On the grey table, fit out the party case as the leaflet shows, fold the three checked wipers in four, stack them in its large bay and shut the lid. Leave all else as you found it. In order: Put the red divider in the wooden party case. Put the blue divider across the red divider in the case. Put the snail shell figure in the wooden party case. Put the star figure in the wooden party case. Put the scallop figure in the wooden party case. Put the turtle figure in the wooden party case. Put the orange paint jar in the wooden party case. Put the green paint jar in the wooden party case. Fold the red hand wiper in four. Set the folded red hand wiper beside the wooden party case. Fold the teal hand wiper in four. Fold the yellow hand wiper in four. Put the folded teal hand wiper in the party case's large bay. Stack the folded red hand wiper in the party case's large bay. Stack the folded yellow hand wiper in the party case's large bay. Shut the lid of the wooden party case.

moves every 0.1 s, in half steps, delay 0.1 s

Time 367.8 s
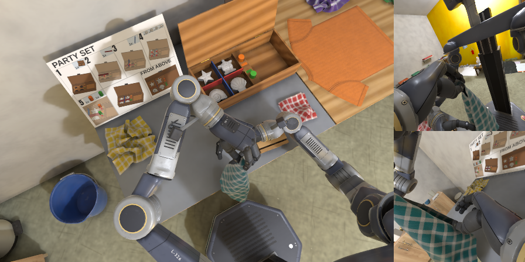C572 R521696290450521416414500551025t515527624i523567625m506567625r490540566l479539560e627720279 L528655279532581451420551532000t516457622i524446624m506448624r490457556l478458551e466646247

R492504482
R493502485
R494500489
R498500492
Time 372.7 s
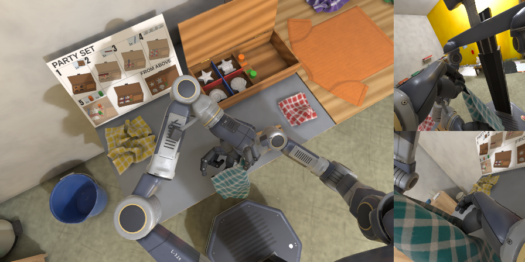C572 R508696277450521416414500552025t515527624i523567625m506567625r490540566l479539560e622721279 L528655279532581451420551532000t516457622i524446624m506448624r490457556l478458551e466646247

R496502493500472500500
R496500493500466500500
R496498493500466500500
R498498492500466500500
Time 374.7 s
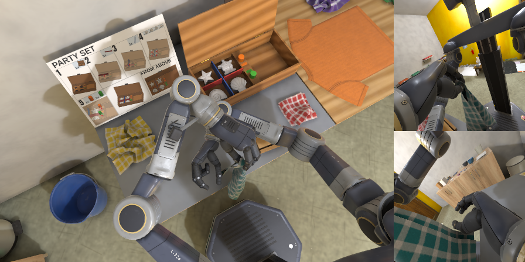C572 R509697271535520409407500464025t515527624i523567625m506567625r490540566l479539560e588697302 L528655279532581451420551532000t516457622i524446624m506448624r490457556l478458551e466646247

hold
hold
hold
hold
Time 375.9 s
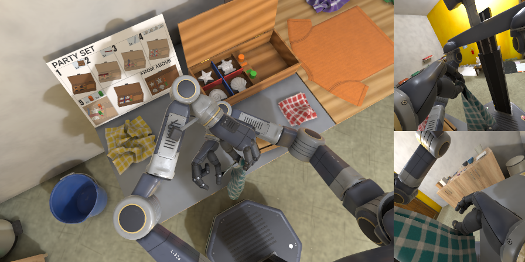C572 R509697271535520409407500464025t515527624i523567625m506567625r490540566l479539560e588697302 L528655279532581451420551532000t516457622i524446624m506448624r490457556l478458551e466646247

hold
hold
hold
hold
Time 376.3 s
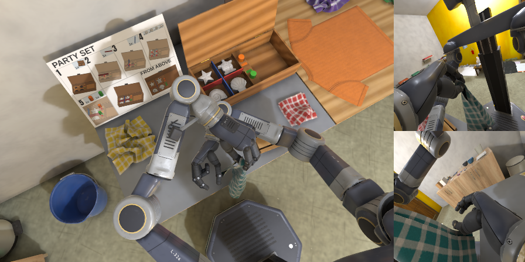C572 R509697271535520409407500464025t515527624i523567625m506567625r490540566l479539560e588697302 L528655279532581451420551532000t516457622i524446624m506448624r490457556l478458551e466646247

hold
hold
hold
hold
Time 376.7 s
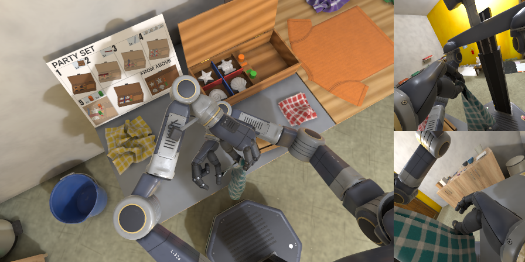C572 R509697271535520409407500464025t515527624i523567625m506567625r490540566l479539560e588697302 L528655279532581451420551532000t516457622i524446624m506448624r490457556l478458551e466646247

hold
hold
hold
hold
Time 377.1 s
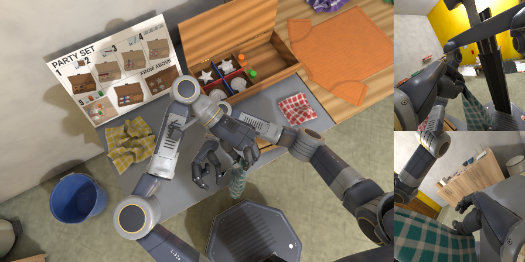C572 R509697271535520409407500464025t515527624i523567625m506567625r490540566l479539560e588697302 L528655279532581451420551532000t516457622i524446624m506448624r490457556l478458551e466646247

hold
hold
hold
hold
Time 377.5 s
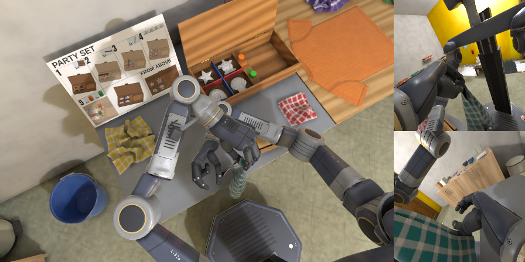C572 R509697271535520409407500464025t515527624i523567625m506567625r490540566l479539560e588697302 L528655279532581451420551532000t516457622i524446624m506448624r490457556l478458551e466646247

hold
hold
hold
hold
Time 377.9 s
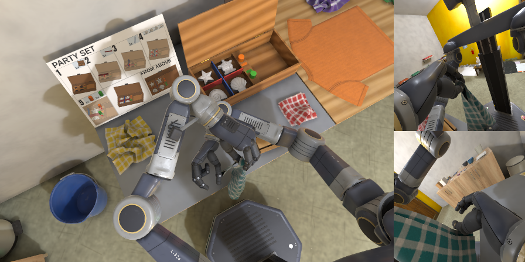C572 R509697271535520409407500464025t515527624i523567625m506567625r490540566l479539560e588697302 L528655279532581451420551532000t516457622i524446624m506448624r490457556l478458551e466646247

hold
R495498504
R487498511500502500500
R479500519500504500500
R476500529502508499500
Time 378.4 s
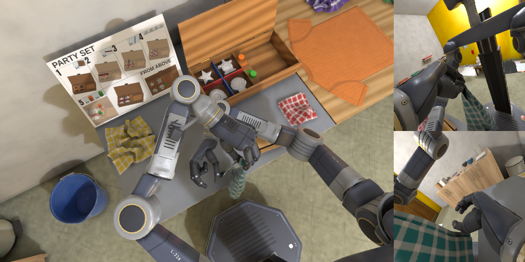C572 R507697273534520408406500465025t515527624i523567625m506567625r490540566l479539560e586696303 L528655279532581451420551532000t516457622i524446624m506448624r490457556l478458551e466646247

R482498535503512501500
R489496537503516501500e506488511
R494498540503518501500e514492510 L501492497502494499500
R498496540503518501500e516494510 L496488495502484499500
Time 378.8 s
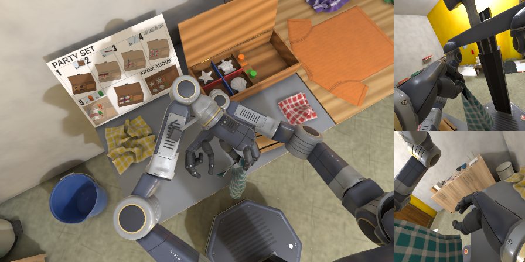C572 R503697282524522405403500476025t515527624i523567625m506567625r490540566l479539560e586693304 L528655279533581452420551531000t516457622i524446624m506448624r490457556l478458551e465646247

R499496542502520499500e518496509 L482488489500474500500e465514463
R498496539502520499500 L469492483500468500500e454534449
R497496537503518501500 L462494481500466500500e455538443
R498496534503518501500 L462496481500464500500e457536438
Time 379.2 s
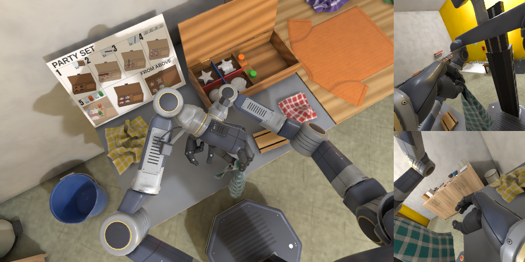C572 R501696290511523403401500489025t515527624i523567625m506567625r490540566l479539560e589692306 L524653277542582460415551516000t516457622i524446624m506448624r490457556l478458551e458649239

R502496531502518499500 L464496480500464500500e462534439
R504498526502518499500 L466494479500466500500e470538438
R507498521502518499500 L465494482500466500500e475540443
R509496516502518499500 L465494484500466500500e480538443
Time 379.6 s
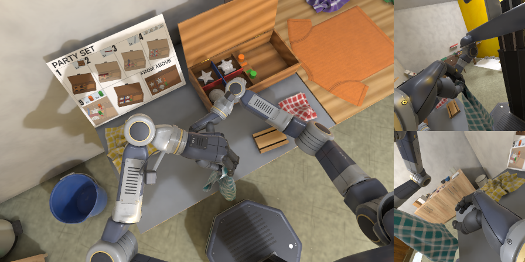C572 R501696297498525403400501502025t515527624i523567625m506567625r490540566l479539560e593693307 L516652274551581472414551493000t516457622i524446624m506448624r490457556l478458551e450657225

R510498512502518499500 L465498484500464500500e485540446
R509494510502518499500 L466496486500464500500e489536447
R511496507502518499500 L465496488500466500500
R511498507502518499500 L465498490500466500500
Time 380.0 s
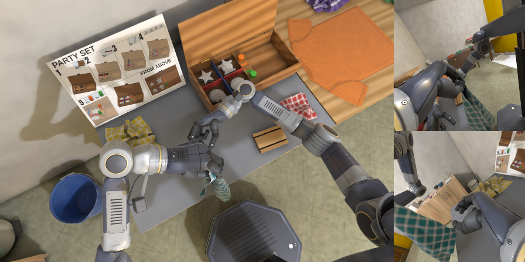C572 R502695300485526405401501516025t515527624i523567625m506567625r490540566l479539560e601697307 L508652272556581486419551470000t516457622i524446624m506448624r490457556l478458551e446665212

R509498510502518499500 L466498492500466500500
R509496510501518502500 L467498494500466500500
R511496509503518501500 L468498498500464500500
R511496507502518499500 L468498500502464499500e500502441
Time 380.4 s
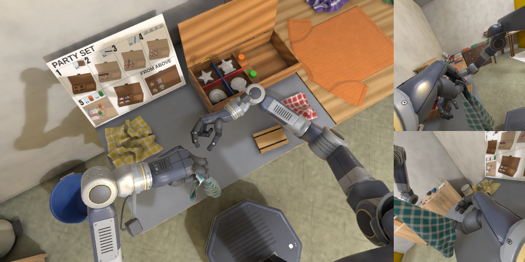C572 R503695302472527408404501529025t515527624i523567625m506567625r490540566l479539560e608701305 L500652271558581501430551450000t516457622i524446624m506448624r490457556l478458551e445668199

R511496507502520499500 L468498500502466499500
R509496508502520499500 L468500500500466500500
R509496510502518499500 L468500500500464500500
R509496510502518499500e525506494 L466498500501464502500
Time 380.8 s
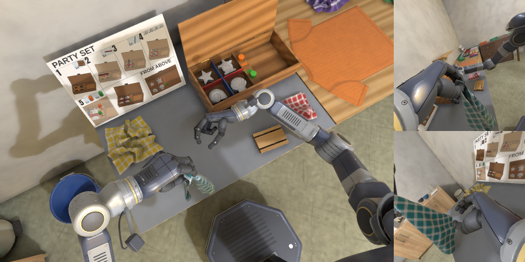C572 R504694304459529414410501543025t515527624i523567625m506567625r490540566l479539560e614704302 L492652272556581517446552434000t516457622i524446624m506448624r490457556l478458551e445669187

R511496507502518499500e527506493 L468498500501466502500
R511496507502518499500e524508490 L468498500500466500500
R509498508502518499500e519508488 L468500500500464500500
R506498506502518499500e519508488 L468500500500464500500
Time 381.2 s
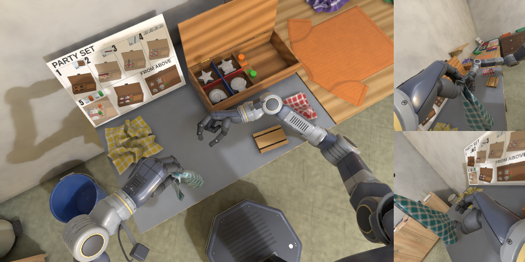C572 R506694307448530420417500555025t515527624i523567625m506567625r490540566l479539560e620706300 L484651273549581531465552422000t516457622i524446624m506448624r490457556l478458551e447669176

R503498501502518499500 L468500498500466500500
R498498494500518500500 L468500498500466500500e515486453
R493496490500516500500 L468500498500464500500
R484496482501512502500 L470500497500464500500
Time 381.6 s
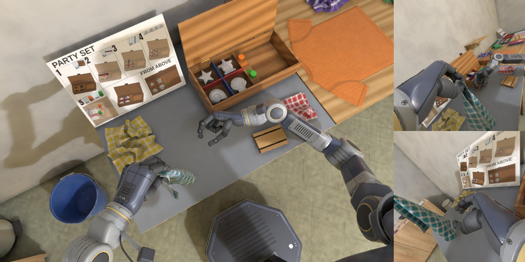C572 R505694307437531428425500566025t515527624i523567625m506567625r490540566l479539560e623708297 L477652273540581543487551415000t516457622i524446624m506448624r490457556l478458551e451667166

R478496476501510502500 L469500495501464502500
R472498471498510501500 L467500496501466502500
R471498467498510501500e490498503 L467500496500466500500e519466462
R470498465501510502500 L468500498500464500500e521456460
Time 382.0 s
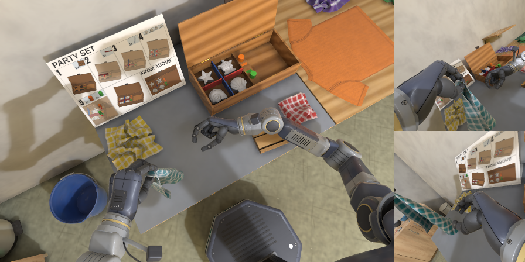C572 R498693301431530434431500572025t515527624i523567625m506567625r490540566l479539560e622709296 L467652273525581553512551415000t516457622i524446624m506448624r490457556l478458551e456661155

R471498467501512502500 L468500498500464500500e520452464
R468498466498512501500 L467500496500464500500e522448470
R469498468498512501500 L465500496500464500500e523438474
R471496467501510502500 L468502498500466500500e518446484
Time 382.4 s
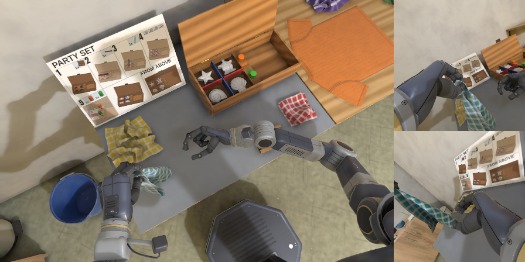C572 R492693295426529439436500577025t515527624i523567625m506567625r490540566l479539560e619709296 L460652272512581557532551420000t516457622i524446624m506448624r490457556l478458551e459653149

R471496467501510502500 L470500497500466500500e507468496
R469498468498512501500 L470500497500464500500e496486508
R469498468498512501500 L468500498501464502500e490492514
R471498467500512500500 L466500498501464502500
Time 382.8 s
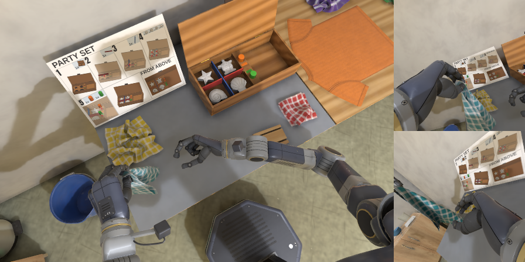C572 R484692288421529445443500582025t515527624i523567625m506567625r490540566l479539560e611713292 L452653272497581558552551431000t516457622i524446624m506448624r490457556l478458551e461645147

R474498471501510502500 L470498499502468499500
R478498476501508502500 L477498499502472499500
R484498482500506500500 L483498499500478500500
R489500487500506500500 L489498499500486500500
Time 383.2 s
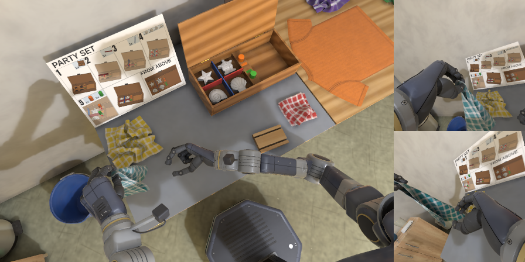C572 R478692282418528451449500586025t515527624i523567625m506567625r490540566l479539560e602717286 L444653272483581556567551446000t516457622i524446624m506448623r490457556l478458551e459642152

R496500493 L496498499500492500500
hold
hold
hold
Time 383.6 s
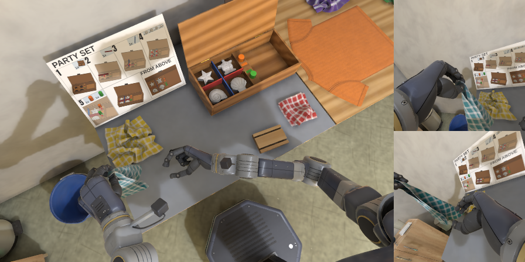C572 R477692281417528452450500587025t515527624i523567625m506567625r490540566l479539560e601718284 L443653272481581556569551449000t516457622i524446624m506448623r490457556l478458551e458641153

hold
hold
L504498499
L506498500
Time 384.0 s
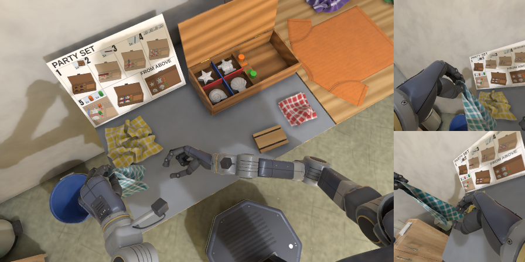C572 R477692281417528452450500587025t515527624i523567625m506567625r490540566l479539560e601718284 L443653272481581556569551449000t516457622i524446624m506448623r490457556l478458551e458641153

hold
hold
hold
hold
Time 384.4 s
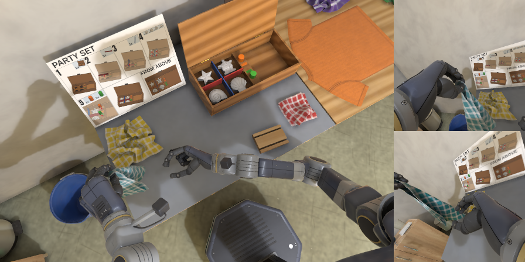C572 R477692281417528452450500587025t515527624i523567625m506567625r490540566l479539560e601718284 L444653272481581556569551449000t516457622i524446624m506448623r490457556l478458551e458641153

hold
hold
hold
hold
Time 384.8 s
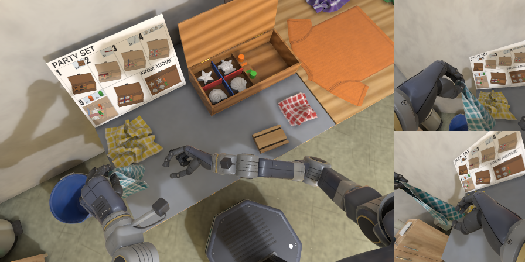C572 R477692281417528452450500587025t515527624i523567625m506567625r490540566l479539560e601718284 L444653272481581556569551448000t516457622i524446624m506448623r490457556l478458551e458641153

hold
hold
hold
hold
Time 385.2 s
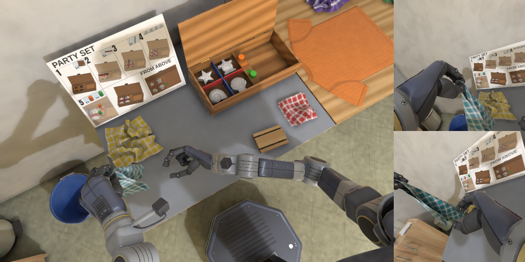C572 R477692281417528452450500587025t515527624i523567625m506567625r490540566l479539560e601718284 L444653272481581556569551448000t516457622i524446624m506448623r490457556l478458551e458641153

hold
hold
hold
hold
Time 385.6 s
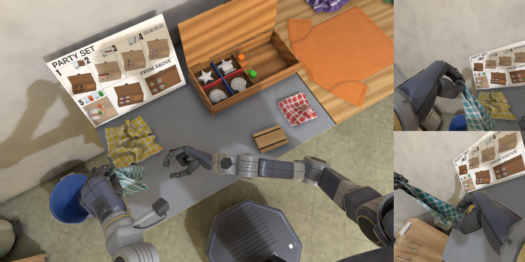C572 R477692281417528452450500587025t515527624i523567625m506567625r490540566l479539560e601718284 L444653272481581556569551448000t516457622i524446624m506448623r490457556l478458551e458641153

hold
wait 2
R495500497499500503500t500503500m500499500
R487504494t501507499i500498500m500497499r500500498l500500498
R477508488497498503500t500501500i501500500m500499500r501500500l500499500
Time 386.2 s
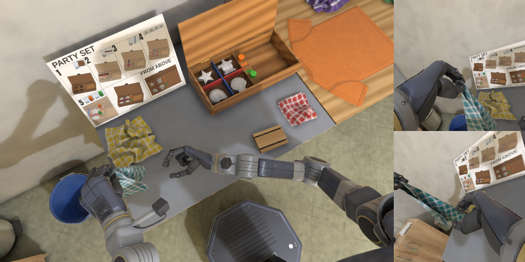C572 R476692281417527452450500587024t515527624i523567625m506567625r490540566l479539560e601718284 L444653272481581556569551448000t516457622i524446624m506448623r490457556l478458551e458641153

R470510486497498505500t500505499i500497500m500497500r500500499l500500499
R468512485497500505500t500499500i500501500m500501500r500500501l500500501
R468512485497500505500t500504499i499498499m500498499r500501500l500501500
R468512485498498507500t500499501i500497500m500498500r500500501l500500501
